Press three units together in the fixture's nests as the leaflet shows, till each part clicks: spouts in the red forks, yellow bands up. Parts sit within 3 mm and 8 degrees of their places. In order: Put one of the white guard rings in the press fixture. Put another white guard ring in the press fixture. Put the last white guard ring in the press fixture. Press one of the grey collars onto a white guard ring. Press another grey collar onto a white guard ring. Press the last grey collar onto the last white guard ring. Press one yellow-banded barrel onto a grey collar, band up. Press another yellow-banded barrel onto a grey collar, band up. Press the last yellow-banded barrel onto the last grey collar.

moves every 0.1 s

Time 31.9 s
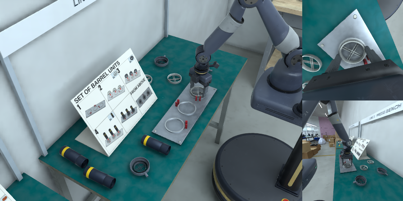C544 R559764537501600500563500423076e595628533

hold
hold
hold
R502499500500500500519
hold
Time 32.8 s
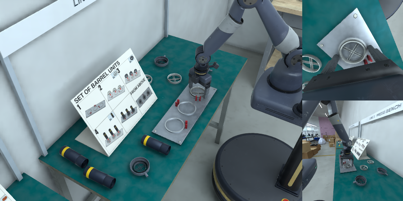C544 R558764537500600500563500423095e595629533

hold
hold
R497489505
R492479511
R483478520
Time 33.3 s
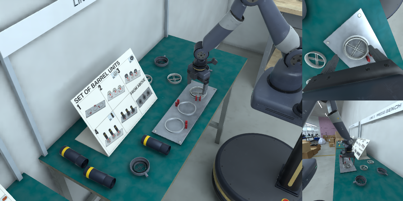C544 R556759540500600500563500423095e597627534

R475482529
R470486535
R469491537
R469495537
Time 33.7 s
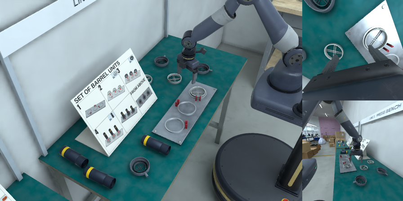C544 R542754555501600500563499423095e596629541

R469499536500501501500
R472505532
R477511527
R488515515
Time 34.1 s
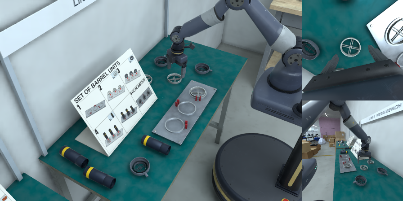C544 R530757568500600499563499422095e590639548

R497516505
R501510500
R501504500
hold
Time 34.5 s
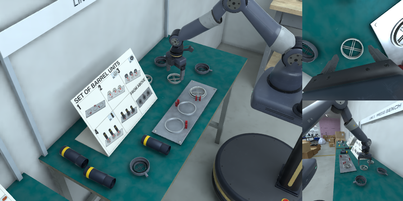C544 R530761568500600500563500422095e587642549

hold
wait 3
R500507500
R500513500500501500500
R500514500
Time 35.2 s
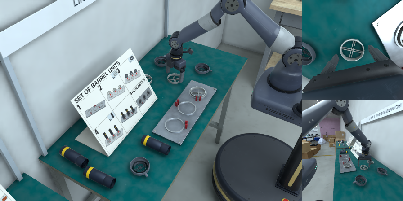C544 R530765568500600500562500421095e586644550

R500511501
R501506500
hold
R502499500
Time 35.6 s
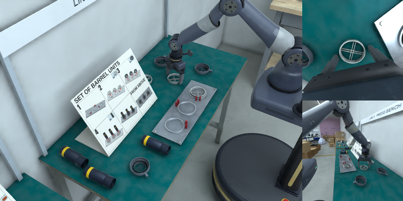C544 R530768568500600500562500421095e585646550

R502499500500500500469
R501499500
hold
hold
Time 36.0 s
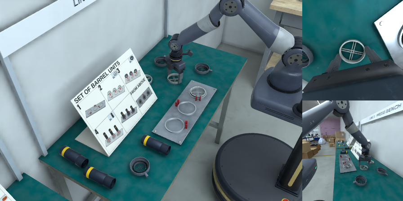C544 R530768568500600500562500421077e585646550

hold
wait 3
R501489494
R500478486500501500500
R499474472500502500500
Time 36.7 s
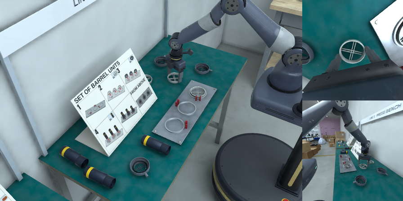C544 R530763565500600500561500421075e586643548

R499477460500503500500
R499482454500503500500
R498486451500503500500
R498490450499504500500
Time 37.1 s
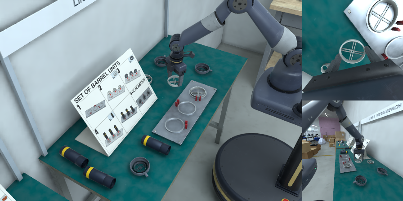C544 R529755546500600501558500418075e588636536

R498491450499505500500
R498493450499505500500
R498494450499504500500
R498495449500504500500
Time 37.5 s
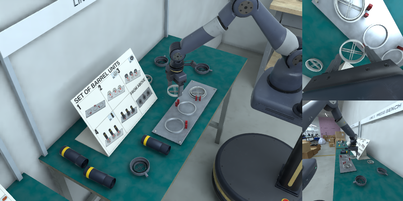C544 R527752524500600500552500414075e589635525

R498496449500505500500
R498497449499505500500
R498498449499504501500
R498499449499503501500
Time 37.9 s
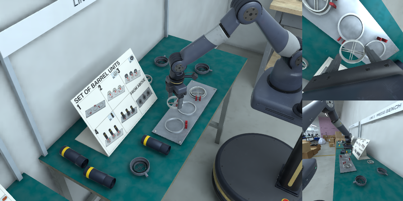C544 R526751501500600500546500411075e589636513

R498501450499503500500
R498506456500503500500
R498511465500502500500
R500513480
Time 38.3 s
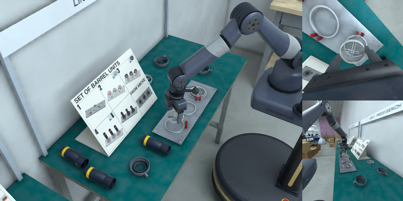C544 R526753483500600501542501409075e587641502

R501514494
R501509500
R500504501
R500501501
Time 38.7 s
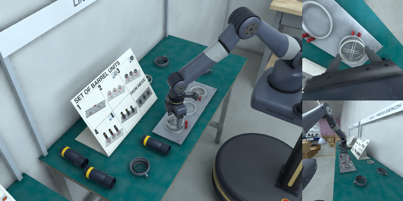C544 R525758480500600500542500409075e586644501

R501500501
hold
hold
hold
R502505501500501500500
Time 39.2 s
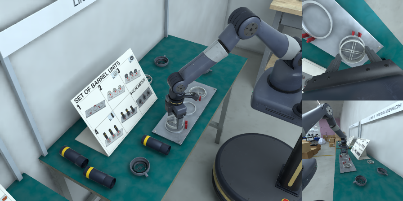C544 R525759480500600500542500409075e586644501

R502510502
R502511502
R501509501
R501506500
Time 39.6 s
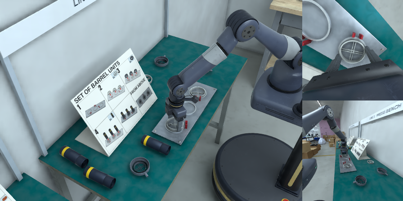C544 R526764481501600500541500409075e584646501

R501503500
R501501500
hold
hold
R501499501500500500519
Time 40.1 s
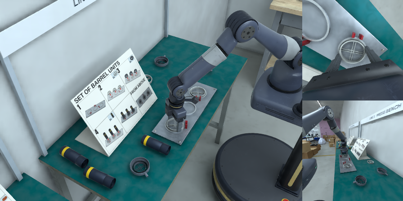C544 R526764480500600500541500409075e584647500

hold
hold
hold
hold
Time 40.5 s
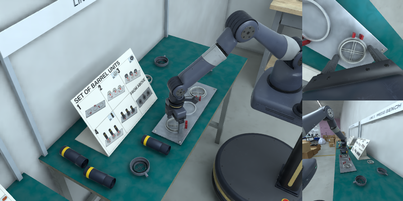C544 R526764481501600500541500409094e584647501

hold
R501489504500501501500
R501478511500502501500
R500477527500503501500
R499484541500504502500
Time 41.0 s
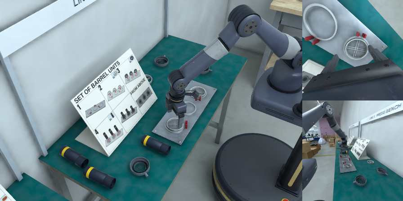C544 R525758486499600500539501408094e586642504

R497489549500505503500
R496492551500506503500
R494494551500507503500
R493495550500507503500
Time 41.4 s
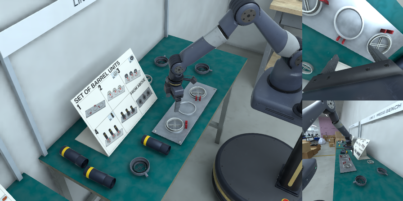C544 R523754508495600500530502405094e587637516

R491495551500507503500
R490495550500508504500
R488496549500508504500
R486496549500508504500
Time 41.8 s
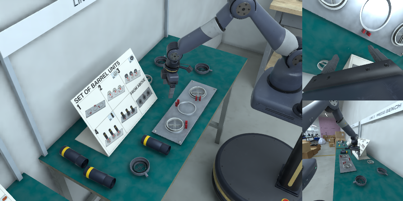C544 R518752530490599500519502402094e587637528

R484497548499507504500
R482497548499507504500
R479498547500507504500
R475498545500507503500
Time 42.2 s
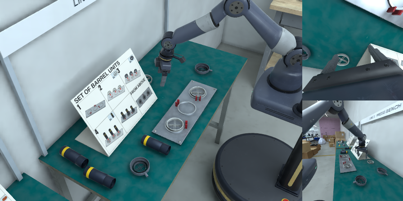C544 R510752548485599500509501400094e585642539

R470500541499507503500
R466503535499506503500
R466510523500505503500
R470516511500504503500
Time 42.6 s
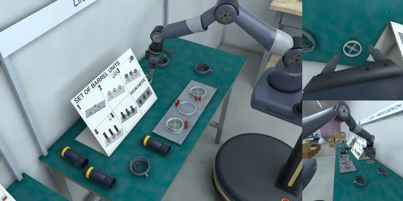C544 R494754565481598500499500400094e578656546

R481517504
R493514500
R499508499
R501504499
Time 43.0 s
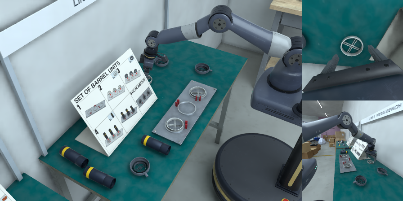C544 R489761566480598501497500400094e575665547

hold
hold
hold
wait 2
R500506501500501500500
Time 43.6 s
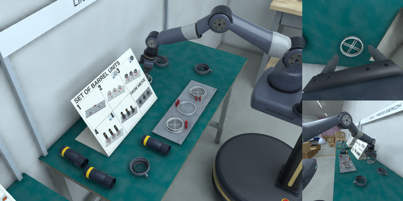C544 R489761566479598501497500400094e575665547

R499513501500502500500
R499515501
R499511500
R500506500
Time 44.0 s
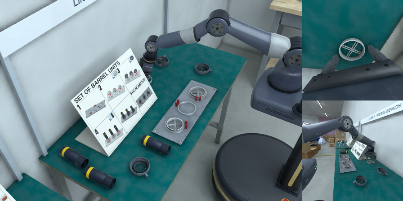C544 R488767566480598501495500400094e573669547

R501501500
hold
R502498500500500500470
hold
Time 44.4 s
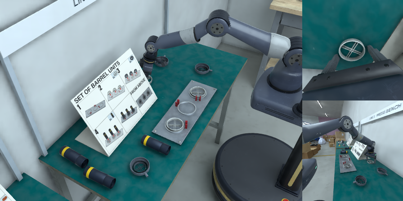C544 R488767566480598501495500400092e573670547

R501499501
hold
hold
hold
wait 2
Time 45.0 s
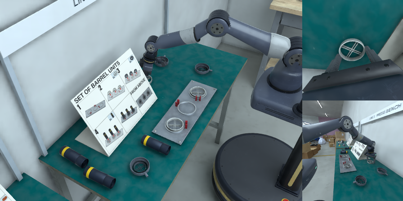C544 R488767566480598501495500400076e573670547

R507489495
R515479490499499500500
R525475481500497500500
R534479473500496500500
